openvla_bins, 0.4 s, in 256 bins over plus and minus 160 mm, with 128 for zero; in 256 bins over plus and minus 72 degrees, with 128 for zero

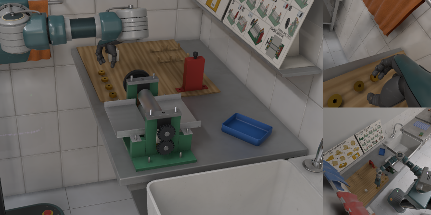R -220 -182 1850, -5 86 51, -80 -34 49, 38, tips 15 20 125, 24 73 125, 6 73 125, -10 41 66, -22 39 60. Base. Camera 1739, 6 -86 -51

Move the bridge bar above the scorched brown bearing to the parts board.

166 128 54 126 143 137 102 128 128 128 128 128 128 128 128 128 128 128 128 128 128 128 128 128 128
